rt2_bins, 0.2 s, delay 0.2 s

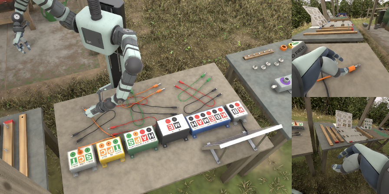R 351 -369 253, 6 54 -84, 99 -11 0, 14, tips 12 21 105, 13 58 105, 5 36 63, -9 34 56. L 474 126 54, -25 -65 -71, -94 35 1, 14, tips 12 -21 104, 13 -58 105, 6 -37 62, -9 -34 55. Base. Camera 993 780 1238, -53 -25 -81, -43 90 0

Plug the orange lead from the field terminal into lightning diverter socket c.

0 128 128 128 128 128 128 211 128 128 128 128 128 128 128 128 128 128 128 128 128 128 128 128 128 128 210 128 128 128 128 128 128 128 128 128 128 128 128 128 128 128
